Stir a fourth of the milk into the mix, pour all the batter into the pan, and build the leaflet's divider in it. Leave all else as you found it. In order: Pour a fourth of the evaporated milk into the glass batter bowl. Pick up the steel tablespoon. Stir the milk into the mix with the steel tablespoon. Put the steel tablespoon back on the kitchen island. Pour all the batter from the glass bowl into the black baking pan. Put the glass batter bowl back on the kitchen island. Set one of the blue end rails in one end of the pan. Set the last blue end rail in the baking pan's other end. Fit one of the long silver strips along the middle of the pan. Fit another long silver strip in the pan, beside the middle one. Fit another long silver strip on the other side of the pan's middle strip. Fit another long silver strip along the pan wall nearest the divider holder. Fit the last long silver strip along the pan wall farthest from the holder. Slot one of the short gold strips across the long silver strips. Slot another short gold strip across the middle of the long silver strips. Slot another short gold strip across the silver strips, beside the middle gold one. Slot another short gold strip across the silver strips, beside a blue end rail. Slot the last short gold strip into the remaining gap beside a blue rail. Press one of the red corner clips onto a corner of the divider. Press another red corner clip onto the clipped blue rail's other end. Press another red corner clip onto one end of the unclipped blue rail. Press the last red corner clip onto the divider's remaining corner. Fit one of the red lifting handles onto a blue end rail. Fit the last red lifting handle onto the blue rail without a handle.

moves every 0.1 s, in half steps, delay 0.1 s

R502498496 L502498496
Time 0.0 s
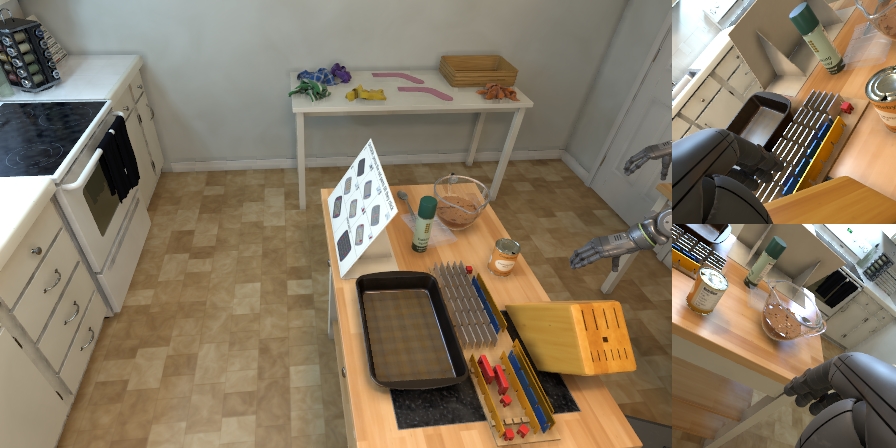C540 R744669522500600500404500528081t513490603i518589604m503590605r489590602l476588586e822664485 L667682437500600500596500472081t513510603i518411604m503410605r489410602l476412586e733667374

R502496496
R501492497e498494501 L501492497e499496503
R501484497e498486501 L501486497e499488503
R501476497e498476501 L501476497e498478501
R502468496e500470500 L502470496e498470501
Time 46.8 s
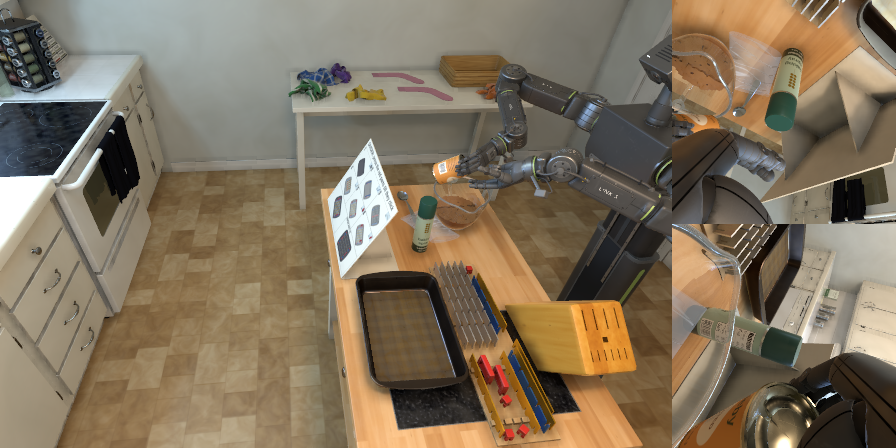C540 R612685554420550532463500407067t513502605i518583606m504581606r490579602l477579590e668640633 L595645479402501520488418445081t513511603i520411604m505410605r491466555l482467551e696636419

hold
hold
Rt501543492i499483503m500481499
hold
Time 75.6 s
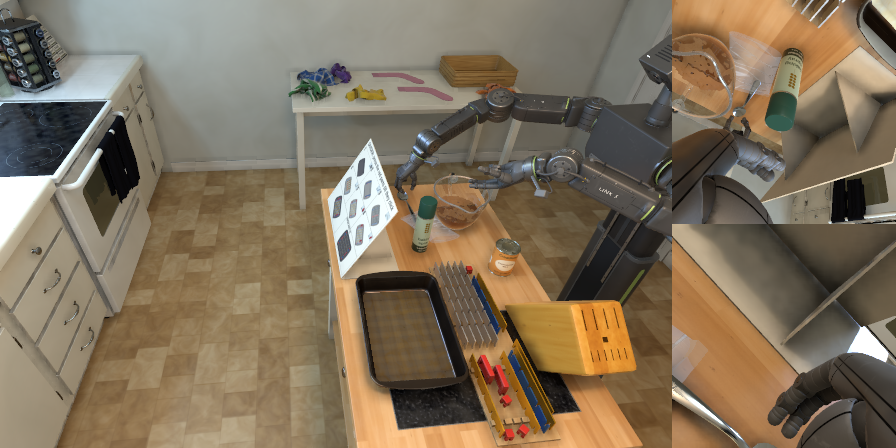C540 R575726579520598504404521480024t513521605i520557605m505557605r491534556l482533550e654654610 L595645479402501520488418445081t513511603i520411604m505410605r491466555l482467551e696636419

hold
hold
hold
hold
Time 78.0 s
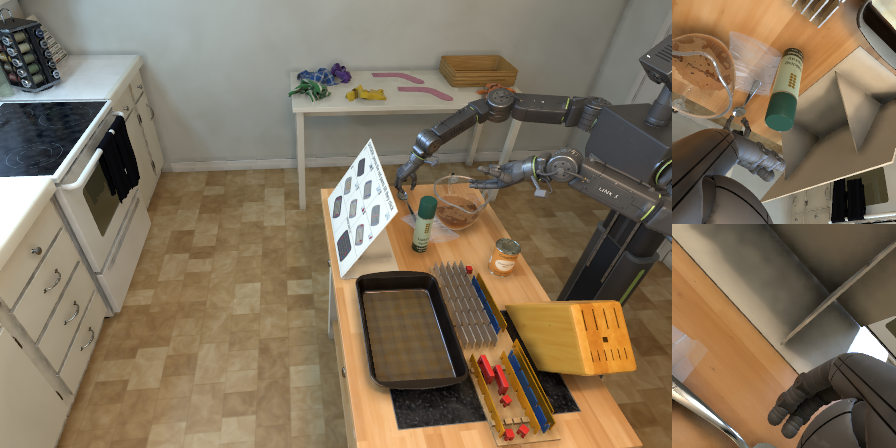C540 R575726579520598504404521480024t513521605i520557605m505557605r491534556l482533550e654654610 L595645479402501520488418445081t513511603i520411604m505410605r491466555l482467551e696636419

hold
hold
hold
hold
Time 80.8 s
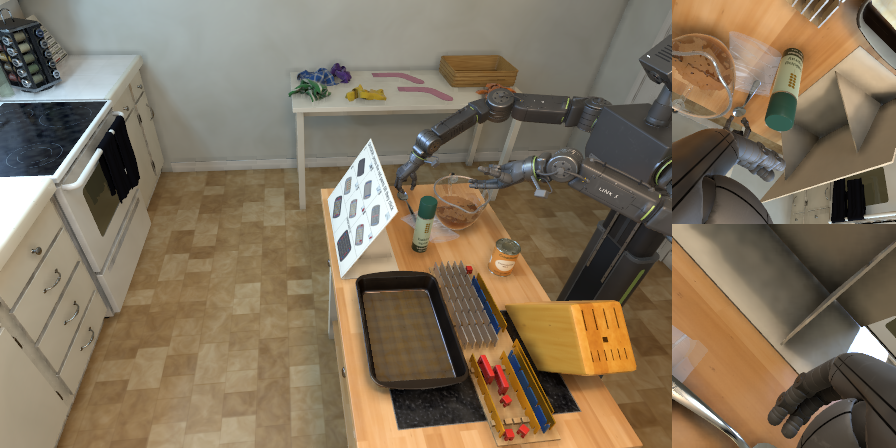C540 R575726579520598504404521480024t513521605i520557605m505557605r491534556l482533550e654654610 L595645479402501520488418445081t513511603i520411604m505410605r491466555l482467551e696636419

hold
hold
hold
hold
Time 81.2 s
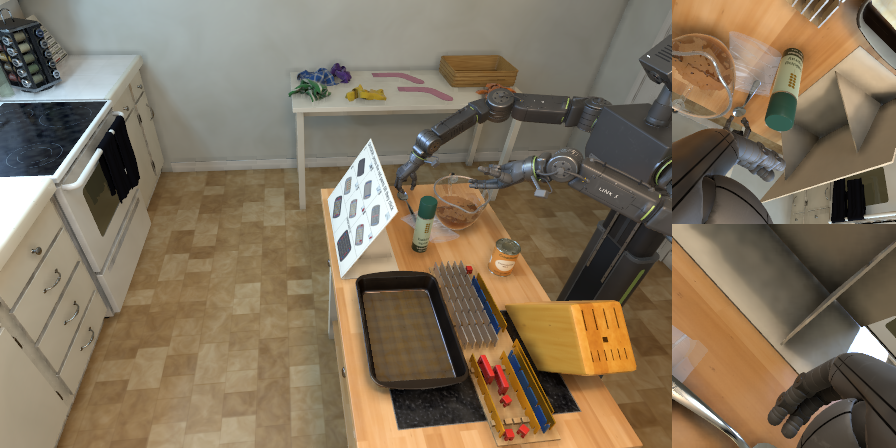C540 R575726579520598504404521480024t513521605i520557605m505557605r491534556l482533550e654654610 L595645479402501520488418445081t513511603i520411604m505410605r491466555l482467551e696636419

hold
R506518496490500499500t500501500i500499500
R508538495478502501500t501511497i500496499m500496499r500500499l501500499
R510550495476502500500t500503500i500499500m500499500
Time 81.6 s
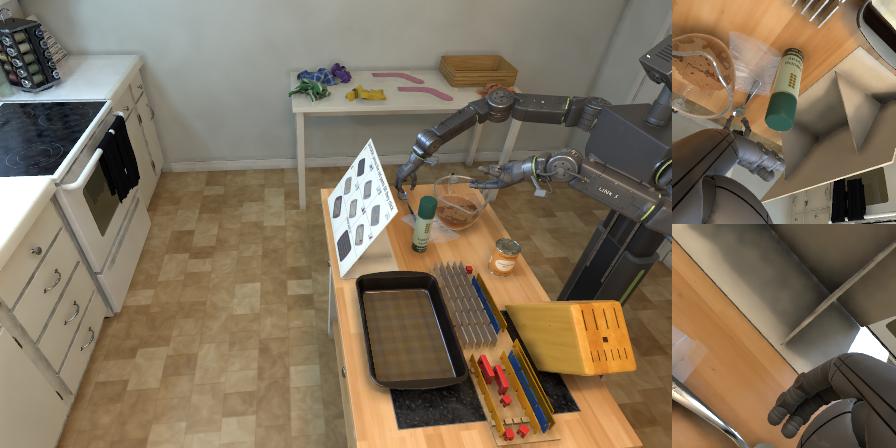C540 R575727579520598503404521479024t513521605i520557605m505557605r491534556l482533550e654655610 L595645479402501520488418445081t513511603i520411604m505410605r491466555l482467551e696636419

R508548497480502501500t500508498i500497499m500497499
R506542496t501518494i499491498m500492497r500500498l500500498
R506534498t500501500i500500501m500500501r500500501l500500501
R504522498t501509497i499496499m500495499r500500499l500500499
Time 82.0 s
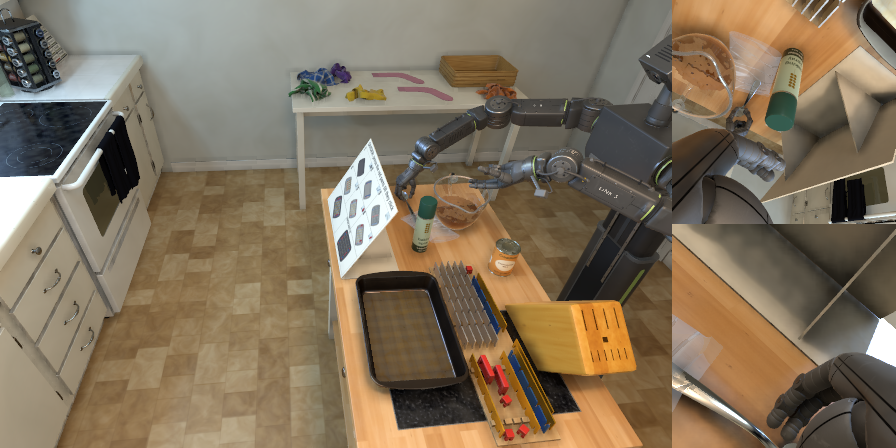C540 R576736577520597491404518478010t513531602i520553604m505553604r492534555l482533549e655662611 L595645479402501520488418445081t513511603i520411604m505410605r491466555l482467551e696636419

Rt499487504i501505502m500504503r500500501l500500501
Rt499487503m500503501
Rt499484504
Rt500491502i500501500
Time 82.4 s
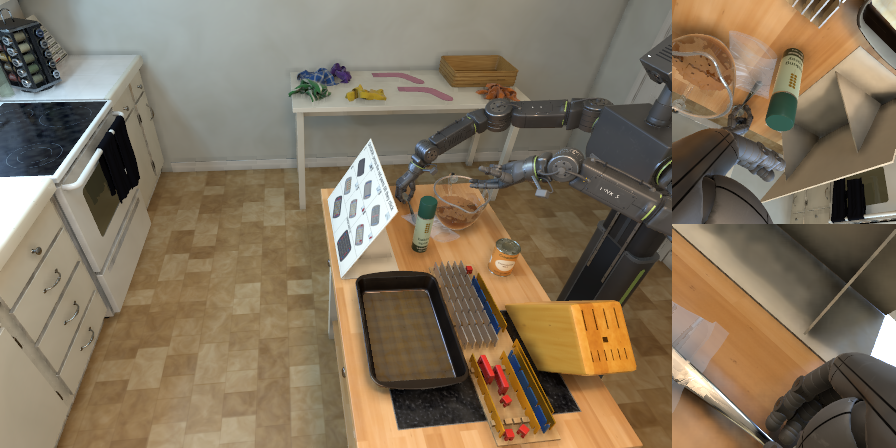C540 R576738577520597490404518478012t513529603i520554605m505553605r492533555l482533549e655664610 L595645479402501520488418445081t513511603i520411604m505410605r491466555l482467551e696636419

Rt500499500
Rt500503500
R506494500
R506494500t500502500
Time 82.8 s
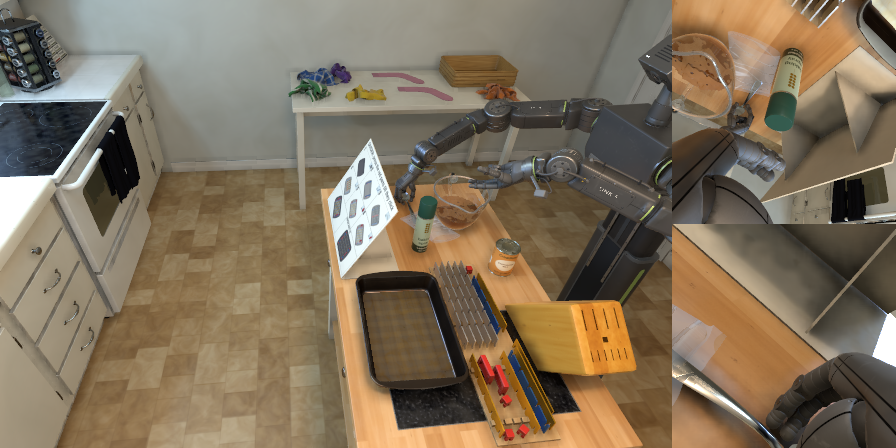C540 R576739577520597490404518478020t513522605i520554605m505555605r492534555l482533550e655664610 L595645479402501520488418445081t513511603i520411604m505410605r491466555l482467551e696636419

hold
hold
hold
hold
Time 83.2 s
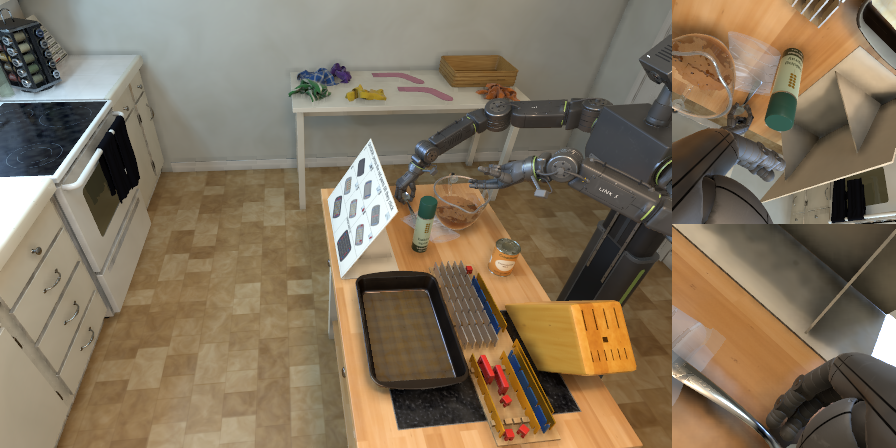C540 R576738577520597490404518478018t513524605i520554605m505555605r492534555l482533550e655664610 L595645479402501520488418445081t513511603i520411604m505410605r491466555l482467551e696636419

hold
Rt500503500i500498500m500498500
Rt500506500i500495500m500495500
R504498500
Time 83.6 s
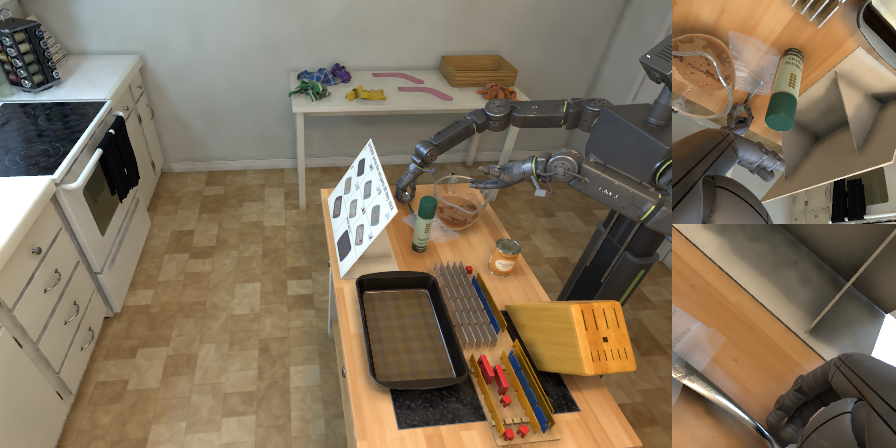C540 R576738577520597490404518478018t513524605i520554605m505555605r492534555l482533550e655664610 L595645479402501520488418445081t513511603i520411604m505410605r491466555l482467551e696636419

Rt500506500i500495500m500495500
Rt500505500i500495500m500495500
Rt500502500m500495500
Rt500500499i500500499m500495500
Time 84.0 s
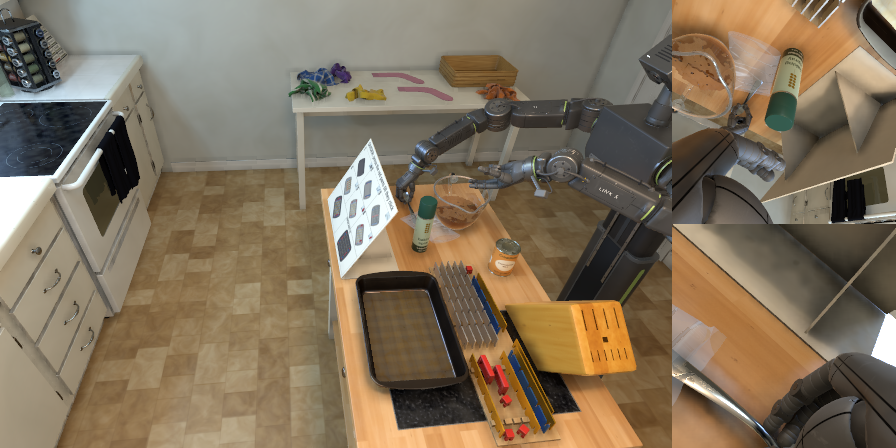C540 R576738577520597490404518478007t513530605i520549606m505549605r492534555l482533550e656664610 L595645479402501520488418445081t513511603i520411604m505410605r491466555l482467551e696636419

Rt500507498i499497499m500499499
Rt501513496i499496498m500498498r500501498l500500499
Rt501517494i499493498m500497497r500500497l501500498
Rt501514495m500495497
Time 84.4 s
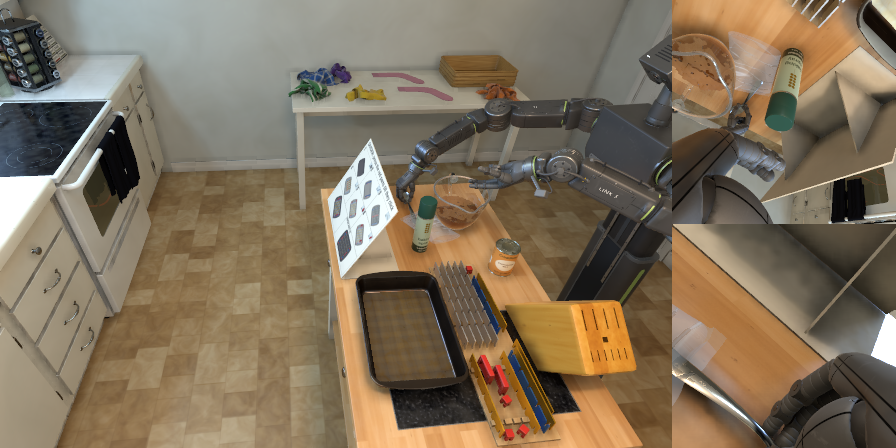C540 R576738577520597490404518478005t513530605i520549606m505547605r492534555l482533550e656664610 L595645479402501520488418445081t513511603i520411604m505410605r491466555l482467551e696636419

Rr500500498l501500498
Ri498492497r500500498l500500498
Rr500500498
hold
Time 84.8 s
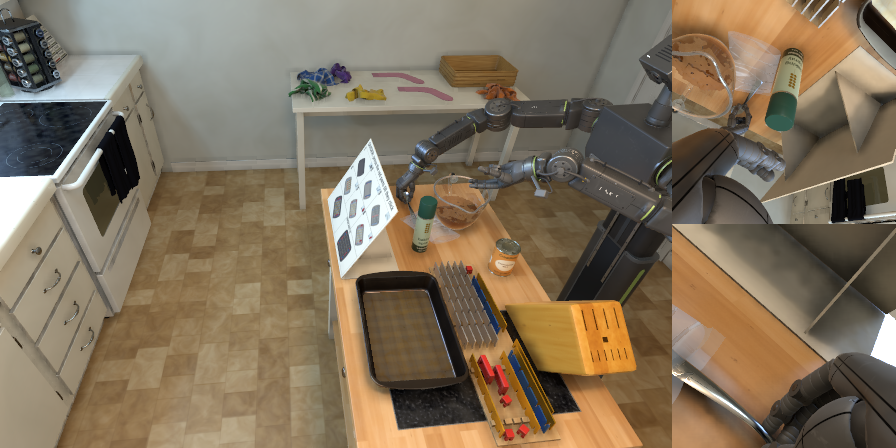C540 R576738577520597490404518478004t513532604i520549606m506547604r492534552l482533547e656664610 L595645479402501520488418445081t513511603i520411604m505410605r491466555l482467551e696636419

Rr500500498l500500498
hold
hold
Rm499496499r500501498l500501498
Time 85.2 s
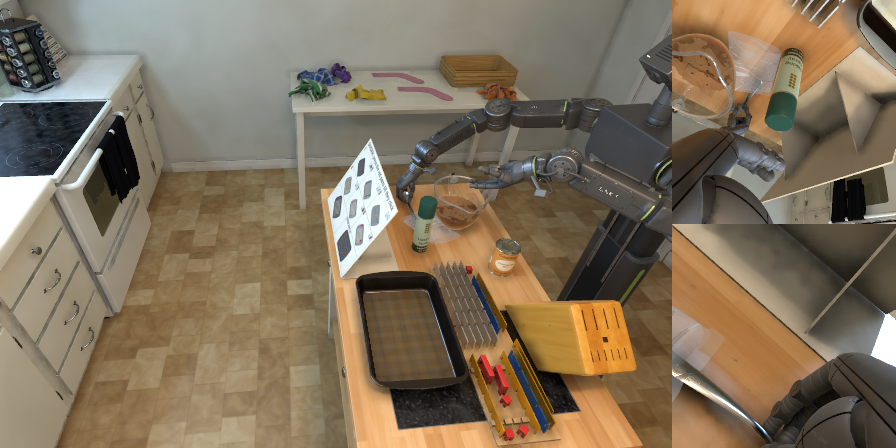C540 R576738577520597490404518478004t513532605i520548605m506547604r492534550l482533545e656664610 L595645479402501520488418445081t513511603i520411604m505410605r491466555l482467551e696636419

hold
hold
R502492500
R502484500
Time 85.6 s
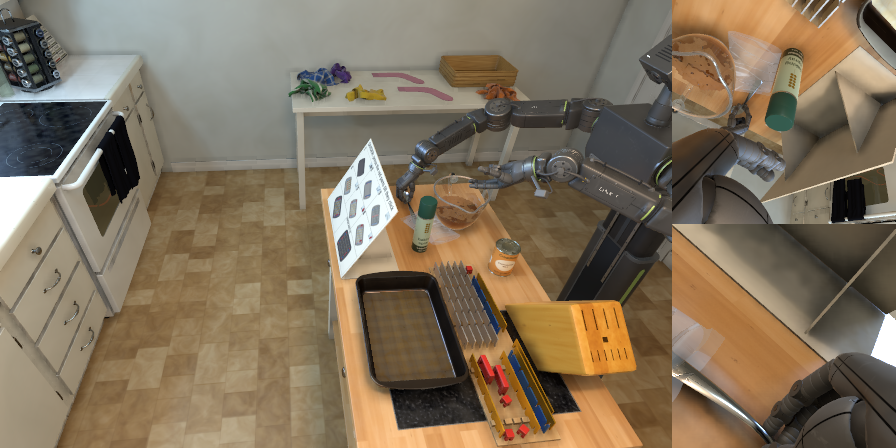C540 R576738577520597490404518478004t513532605i520548605m505547605r492534548l482534543e656664610 L595645479402501520488418445081t513511603i520411604m505410605r491466555l482467551e696636419

R502474500r500501499l500501499
R502468500500500502500t501507497i500497499m500497498l500501500e498480504
R502462500t501502500i500499500m500500499r500501500e496474504
R502462500t501503499i500498499m500499499l501500501
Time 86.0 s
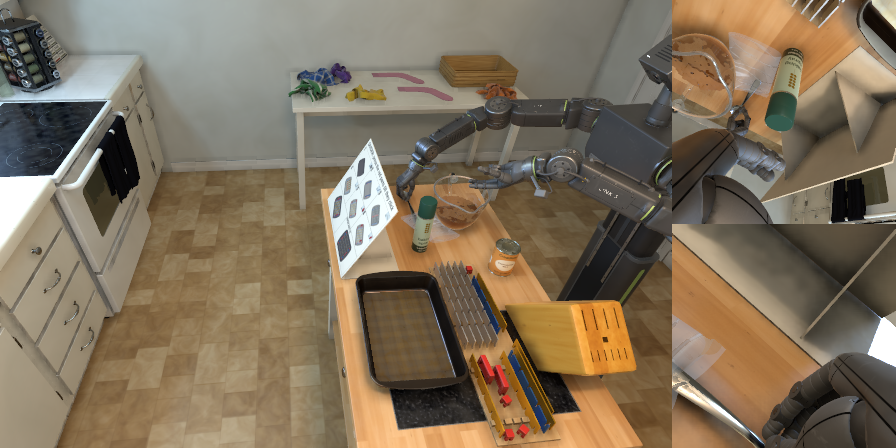C540 R576735577520598490404518478000t513538602i519545604m505545604r492535547l482535543e656662612 L595645479402501520488418445081t513511603i520411604m505410605r491466555l482467551e696636419

R502470500t500498502i500498501m500498501r500498508l501498507
Rt500499502r500498508
Ri500497500
Rt500502499i500498499
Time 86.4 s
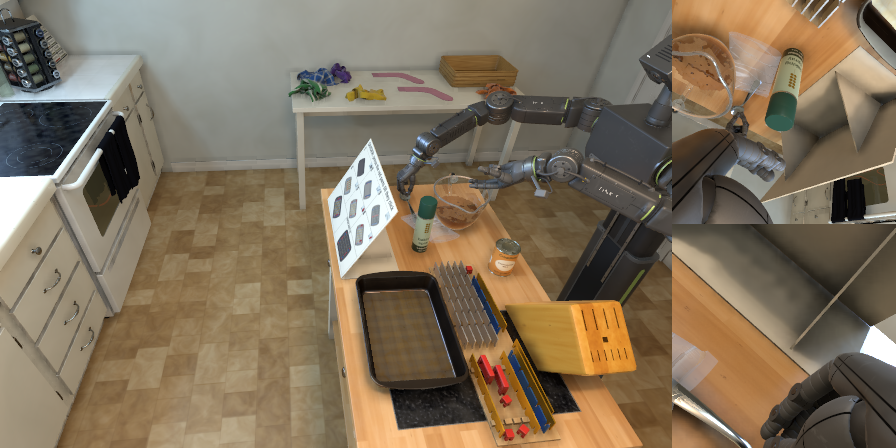C540 R576730577519598490404517478000t513536604i520545606m505544605r492533553l482533548e656658613 L595645479402501520488418445081t513511603i520411604m505410605r491466555l482467551e696636419

R504498498t501508497i499495498m500496498r500501499l500500499
Rt500505498i499497499m500497499r500500498l500500498
Rr500500497
R504498500m500498499l500500498
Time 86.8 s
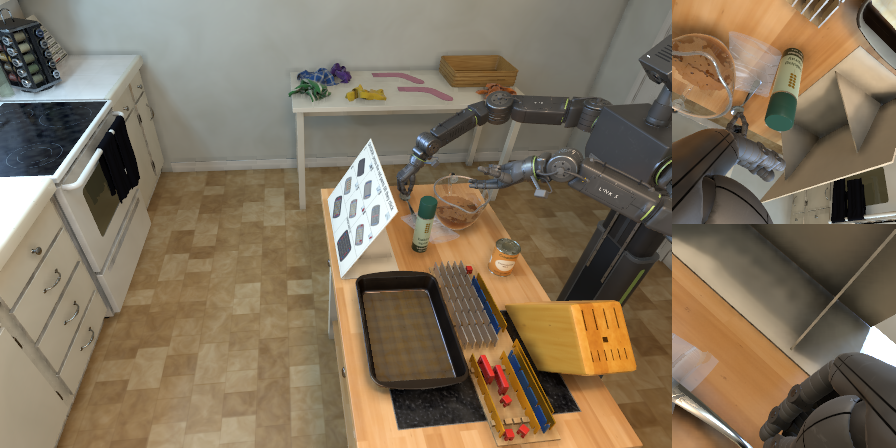C540 R576730577520598490404517478000t513537604i520543605m505543605r492534554l482533549e656658613 L595645479402501520488418445081t513511603i520411604m505410605r491466555l482467551e696636419

hold
Rr500501499
Rl500501499
Rr500501499
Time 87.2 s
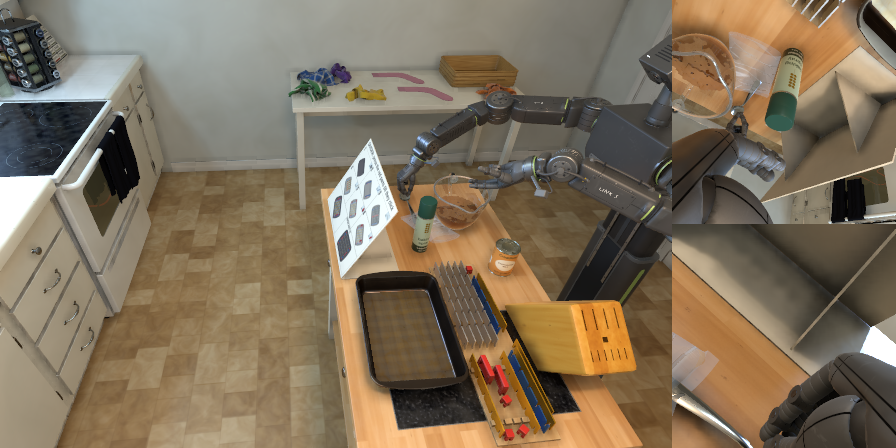C540 R576730577520598490404517478000t513537604i520543605m505543605r492534552l482533547e656658613 L595645479402501520488418445081t513511603i520411604m505410605r491466555l482467551e696636419

hold
hold
hold
hold
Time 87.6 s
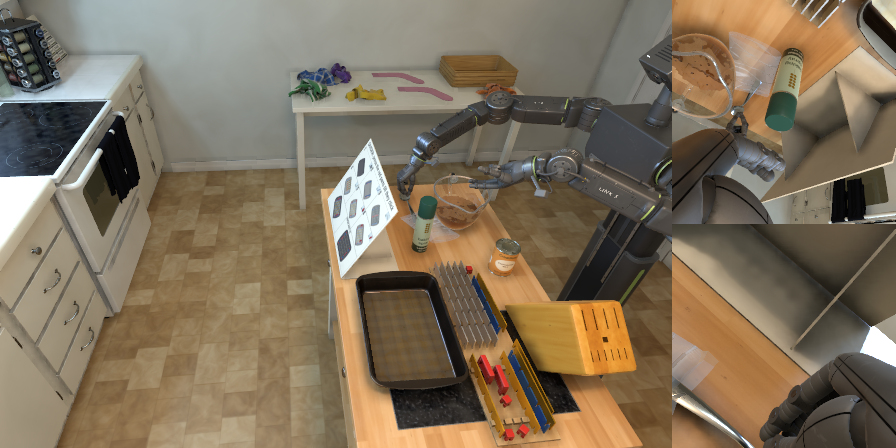C540 R576730577520598490404517478000t513537604i520543605m505543605r492535551l482534546e656658613 L595645479402501520488418445081t513511603i520411604m505410605r491466555l482467551e696636419

hold
hold
hold
hold
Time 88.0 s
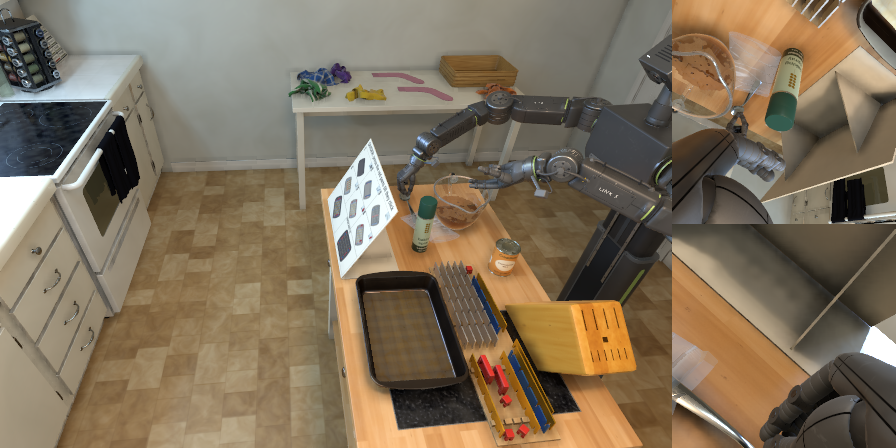C540 R576730577520598490404517478000t513537604i520543605m505543605r492535551l482534546e656658613 L595645479402501520488418445081t513511603i520411604m505410605r491466555l482467551e696636419

hold
hold
hold
hold
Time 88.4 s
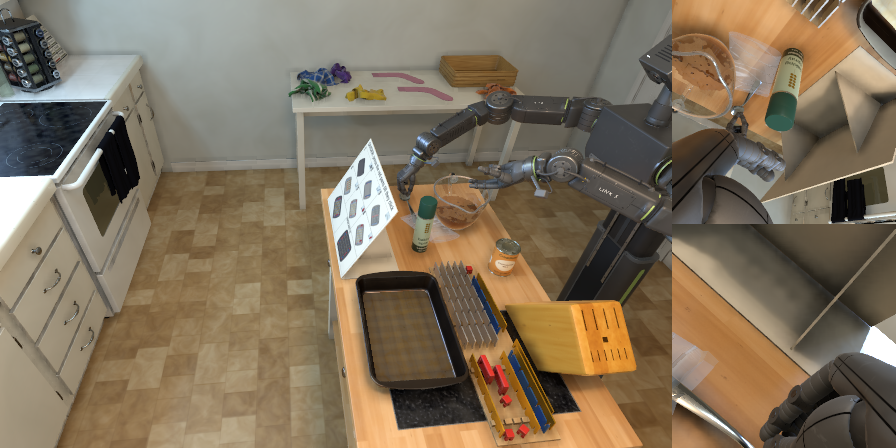C540 R576730577520598490404517478000t513537604i520543605m505543605r492535551l482534546e656658613 L595645479402501520488418445081t513511603i520411604m505410605r491466555l482467551e696636419

hold
hold
hold
hold
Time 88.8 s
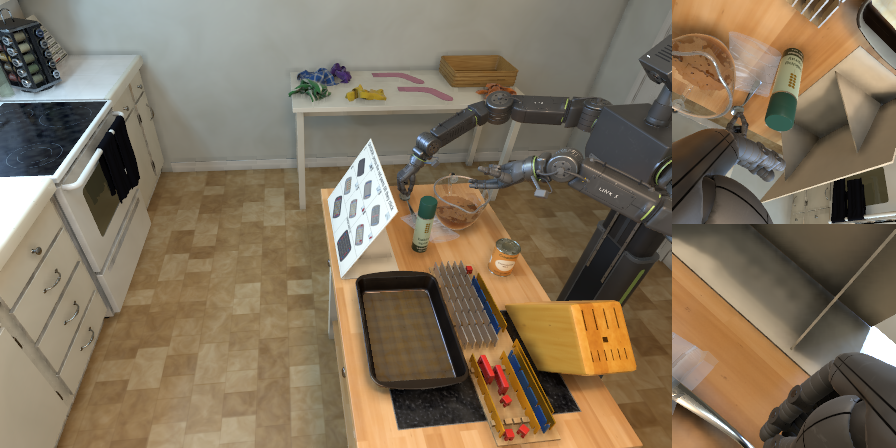C540 R576730577520598490404517478000t513537604i520543605m505543605r492535551l482534546e656658613 L595645479402501520488418445081t513511603i520411604m505410605r491466555l482467551e696636419

hold
hold
hold
hold
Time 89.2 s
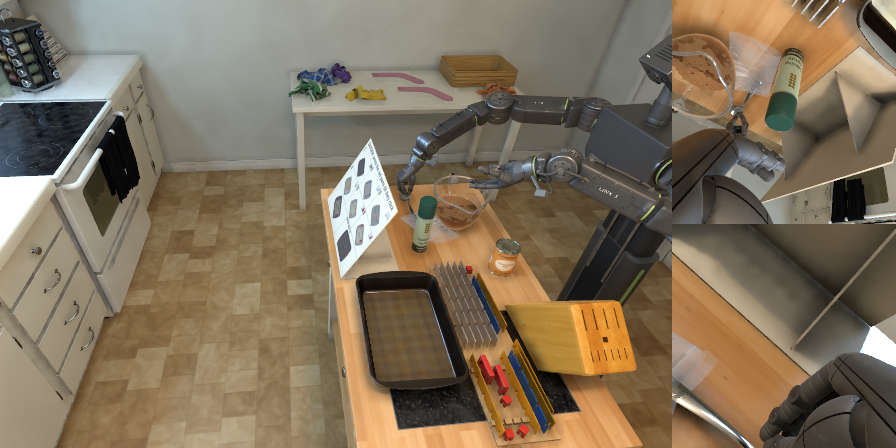C540 R576730577520598490404517478000t513537604i520543605m505543605r492535551l482534546e656658613 L595645479402501520488418445081t513511603i520411604m505410605r491466555l482467551e696636419

hold
hold
hold
hold
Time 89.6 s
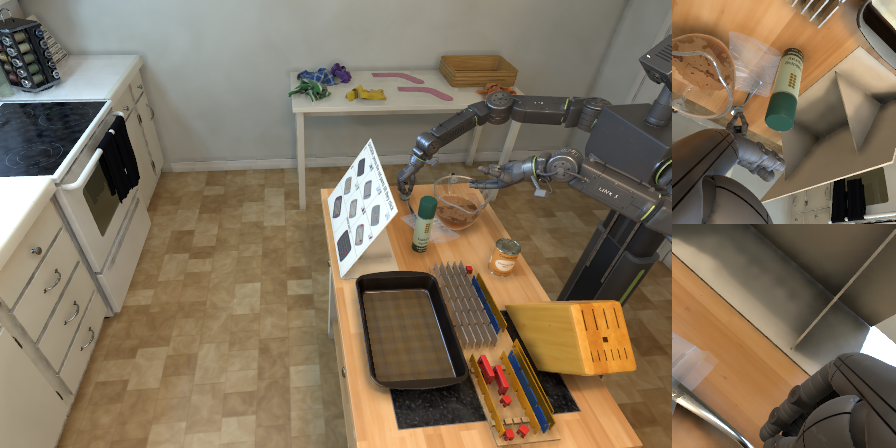C540 R576730577520598490404517478000t513537604i520543605m505543605r492535551l482534546e656658613 L595645479402501520488418445081t513511603i520411604m505410605r491466555l482467551e696636419

hold
hold
hold
hold
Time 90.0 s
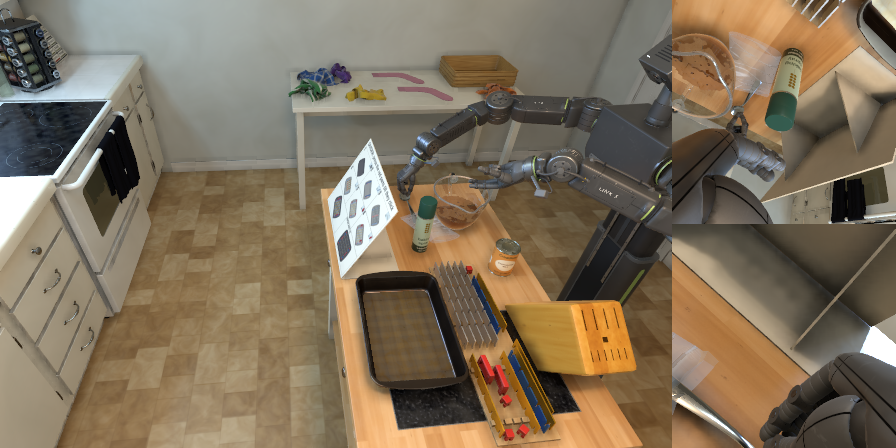C540 R576730577520598490404517478000t513537604i520543605m505543605r492535551l482534546e656658613 L595645479402501520488418445081t513511603i520411604m505410605r491466555l482467551e696636419

hold
hold
hold
hold
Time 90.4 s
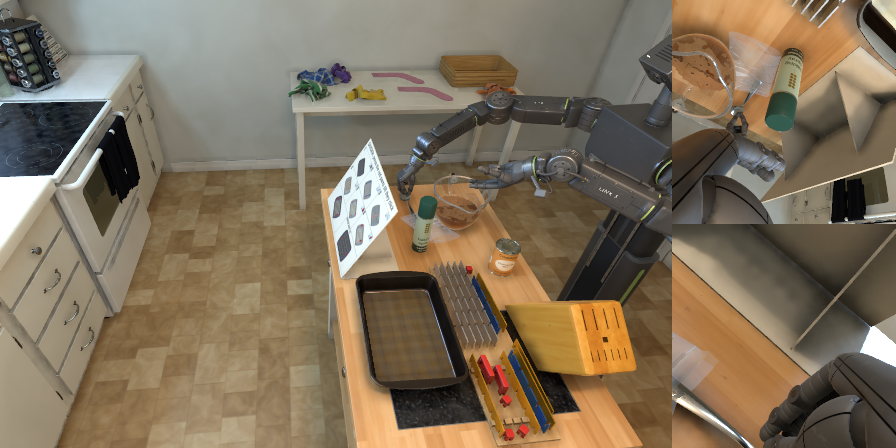C540 R576730577520598490404517478000t513537604i520543605m505543605r492535551l482534546e656658613 L595645479402501520488418445081t513511603i520411604m505410605r491466555l482467551e696636419

hold
hold
hold
hold
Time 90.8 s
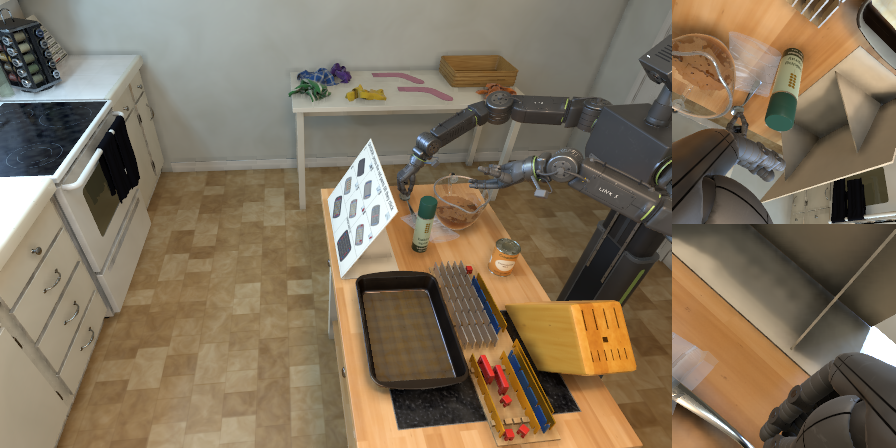C540 R576730577520598490404517478000t513537604i520543605m505543605r492535551l482534546e656658613 L595645479402501520488418445081t513511603i520411604m505410605r491466555l482467551e696636419

hold
hold
hold
hold
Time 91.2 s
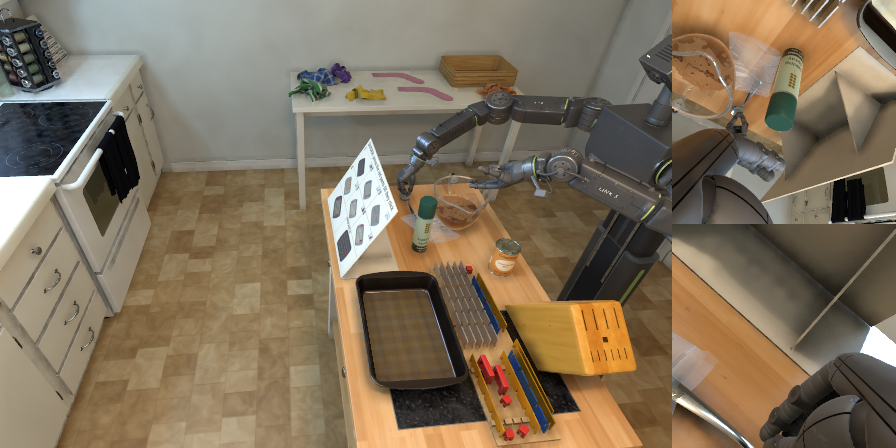C540 R576730577520598490404517478000t513537604i520543605m505543605r492535551l482534546e656658613 L595645479402501520488418445081t513511603i520411604m505410605r491466555l482467551e696636419

hold
hold
hold
hold
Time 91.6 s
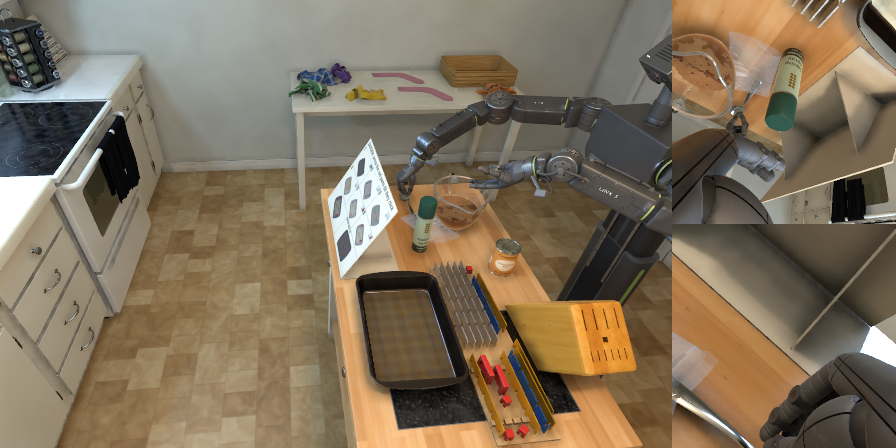C540 R576730577520598490404517478000t513537604i520543605m505543605r492535551l482534546e656658613 L595645479402501520488418445081t513511603i520411604m505410605r491466555l482467551e696636419

hold
hold
hold
hold
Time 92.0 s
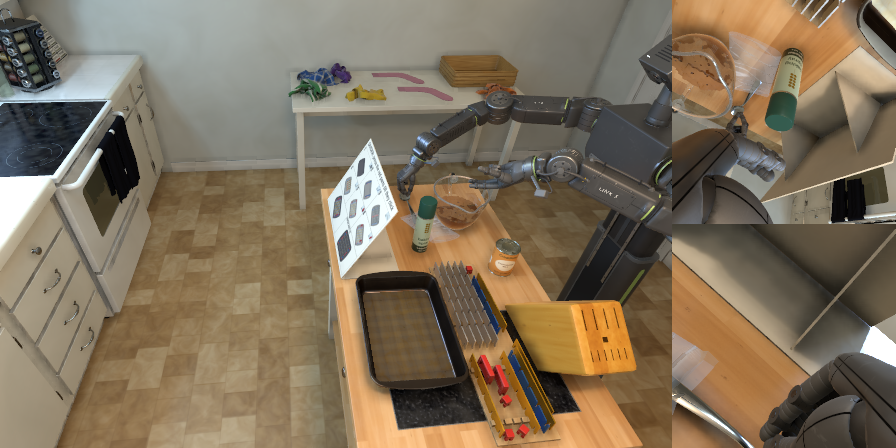C540 R576730577520598490404517478000t513537604i520543605m505543605r492535551l482534546e656658613 L595645479402501520488418445081t513511603i520411604m505410605r491466555l482467551e696636419

hold
hold
hold
hold
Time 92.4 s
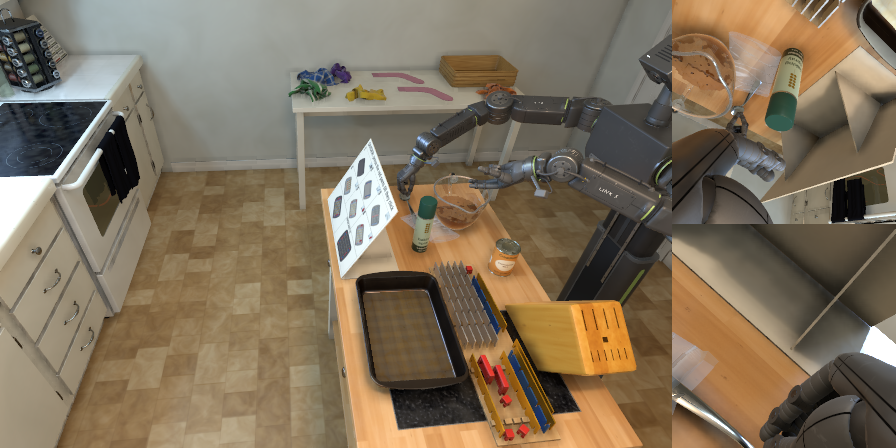C540 R576730577520598490404517478000t513537604i520543605m505543605r492535551l482534546e656658613 L595645479402501520488418445081t513511603i520411604m505410605r491466555l482467551e696636419

hold
hold
hold
hold
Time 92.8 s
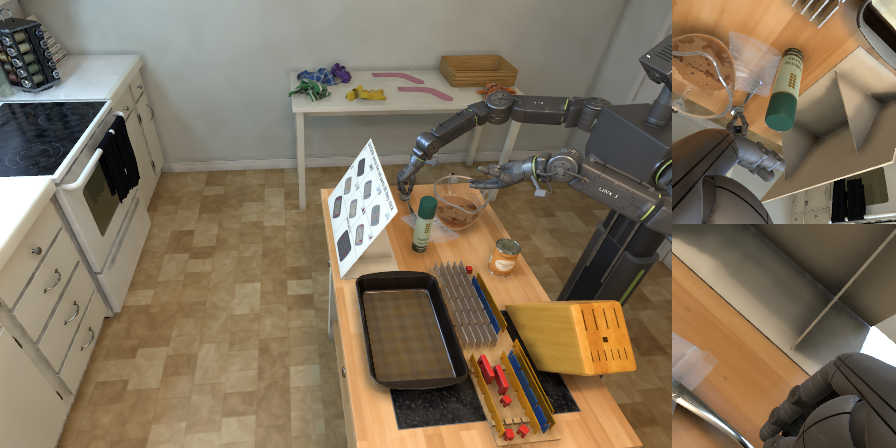C540 R576730577520598490404517478000t513537604i520543605m505543605r492535551l482534546e656658613 L595645479402501520488418445081t513511603i520411604m505410605r491466555l482467551e696636419

hold
hold
hold
hold
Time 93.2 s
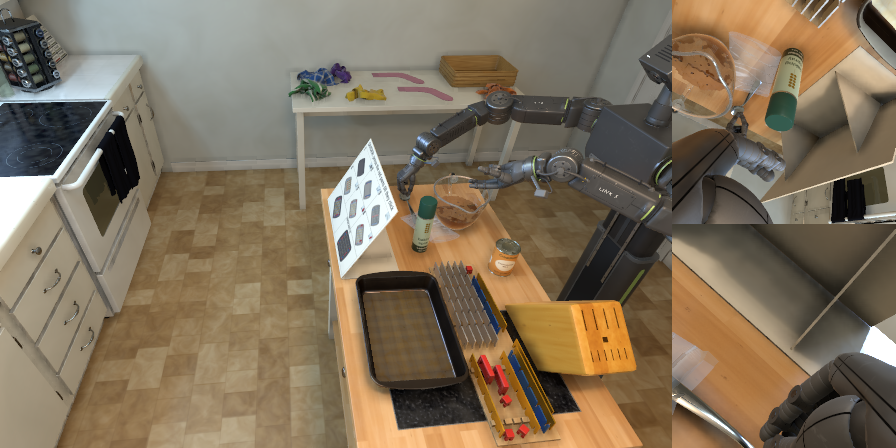C540 R576730577520598490404517478000t513537604i520543605m505543605r492535551l482534546e656658613 L595645479402501520488418445081t513511603i520411604m505410605r491466555l482467551e696636419

hold
hold
hold
hold
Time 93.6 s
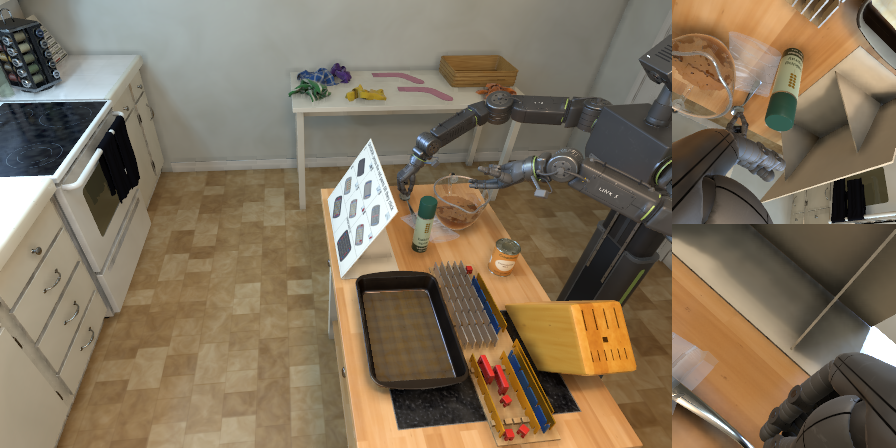C540 R576730577520598490404517478000t513537604i520543605m505543605r492535551l482534546e656658613 L595645479402501520488418445081t513511603i520411604m505410605r491466555l482467551e696636419

hold
hold
hold
hold
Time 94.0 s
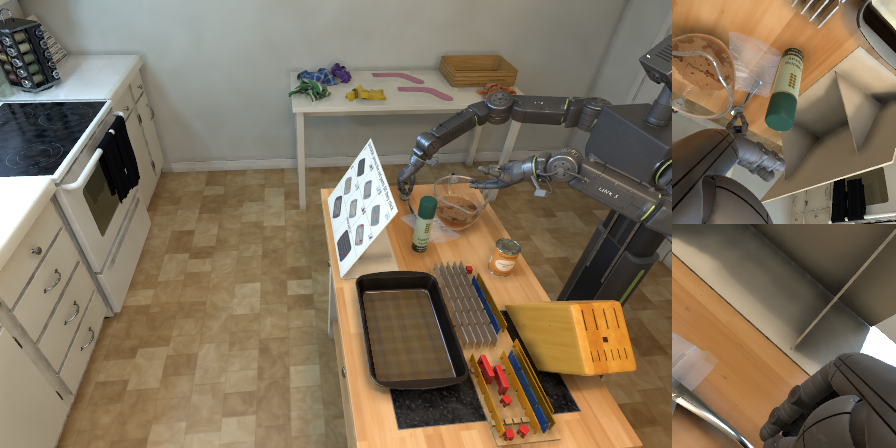C540 R576730577520598490404517478000t513537604i520543605m505543605r492535551l482534546e656658613 L595645479402501520488418445081t513511603i520411604m505410605r491466555l482467551e696636419

hold
R504500498498502502500
R506504498494504504500t500499500i500501500m500502500r500500501l500499501
R508506501492506503500t500492500i501507500m500508500r500499502l500500501
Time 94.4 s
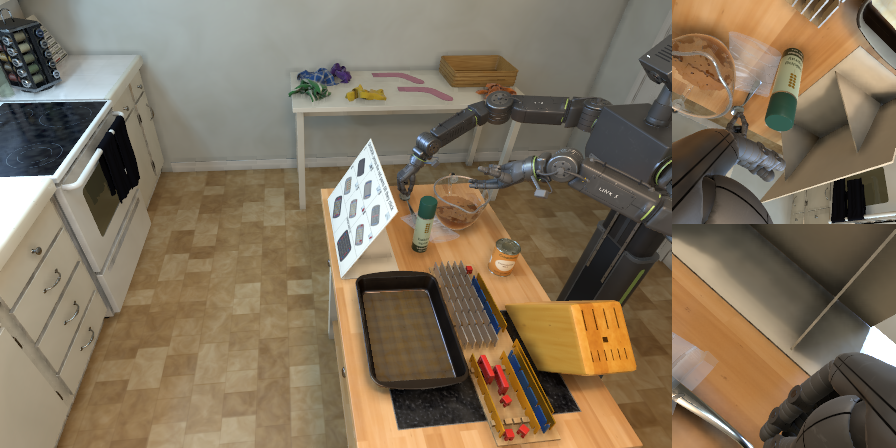C540 R576730577519598490404517478000t513537604i520543605m505543605r492535551l482534546e656658613 L595645479402501520488418445081t513511603i520411604m505410605r491466555l482467551e696636419

R508506501492506503500t500488500i502512501m500511500r500499504
R508506501492506503500i500510500l500500501
R506506500492506505500l500499503
R508506501492506505500t500497500
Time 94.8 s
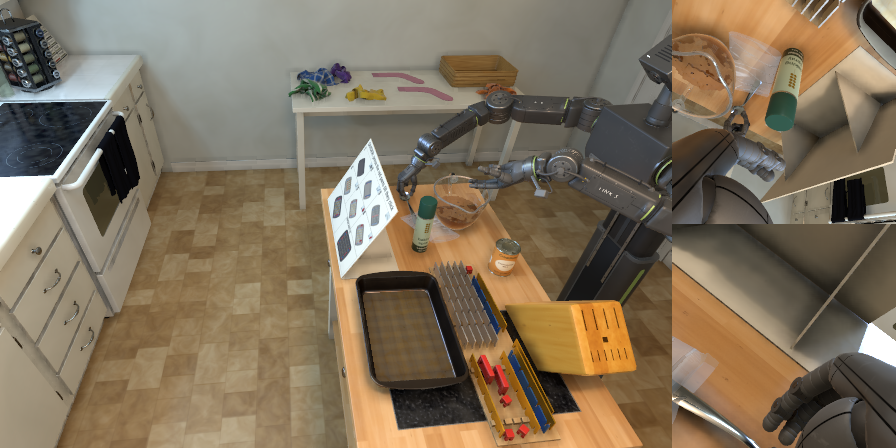C540 R576731577517597485403514481013t513527604i521553606m505553605r492533555l482534547e657658615 L595645479402501520488418445081t513511603i520411604m505410605r491466555l482467551e696636419

R508508501492506505500
R506516500
R506524498
R504530498498502500500
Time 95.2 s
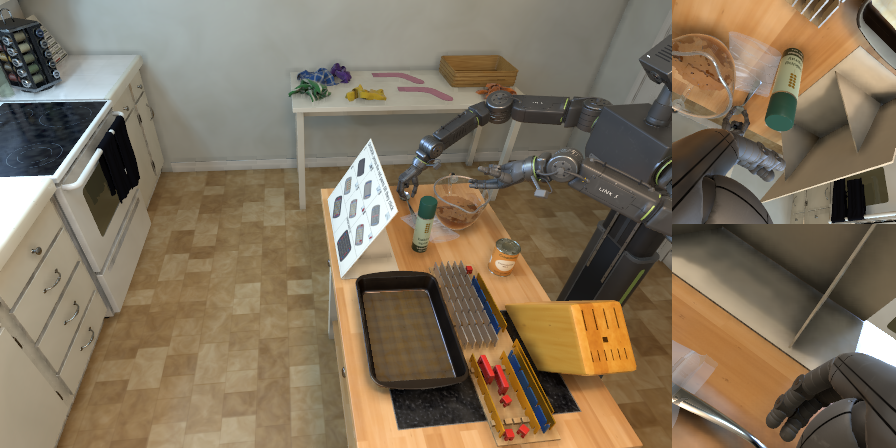C540 R577733577514597480402510483018t513524604i520555605m505554605r492534555l482533550e658660617 L595645479402501520488418445081t513511603i520411604m505410605r491466555l482467551e696636419

R502530498
R502522500
hold
hold
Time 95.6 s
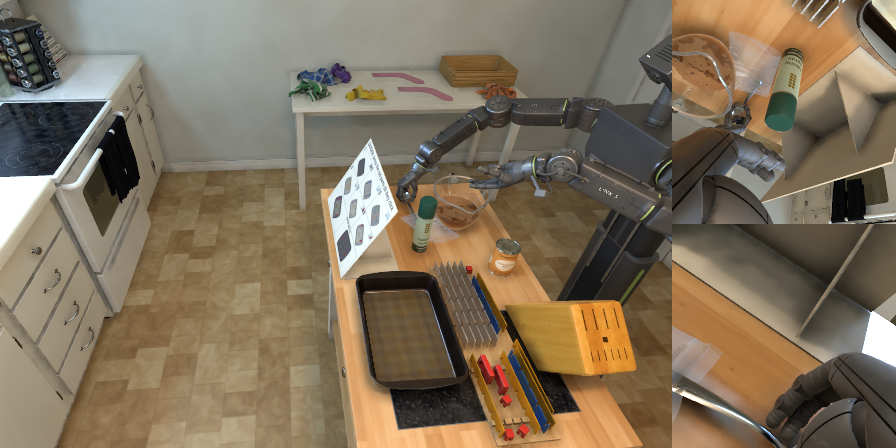C540 R577738577514597479402510484018t513524604i520555605m505554605r492534555l482533550e658663616 L595645479402501520488418445081t513511603i520411604m505410605r491466555l482467551e696636419

hold
hold
hold
hold
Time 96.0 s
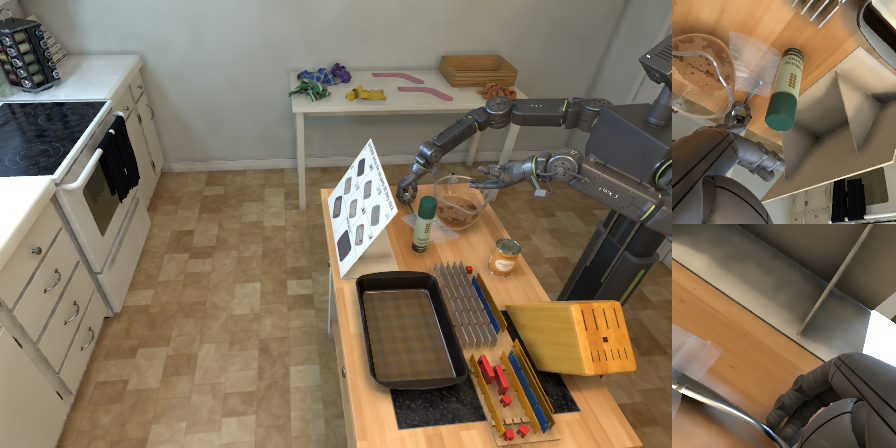C540 R577739577514597479402510484018t513524604i520555605m505554605r492534555l482533550e658663616 L595645479402501520488418445081t513511603i520411604m505410605r491466555l482467551e696636419

R502500498
hold
hold
hold
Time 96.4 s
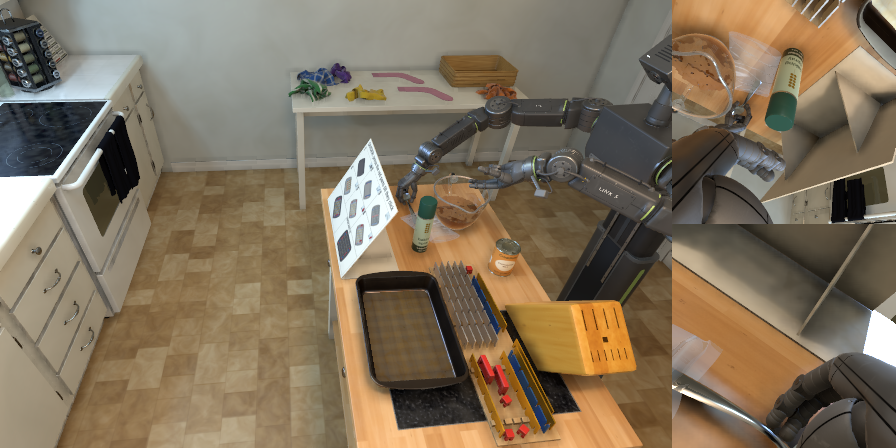C540 R577739577514597479402510484018t513524604i520555605m505554605r492534555l482533550e658664615 L595645479402501520488418445081t513511603i520411604m505410605r491466555l482467551e696636419

hold
hold
hold
Rt500503500i500496500m500497500
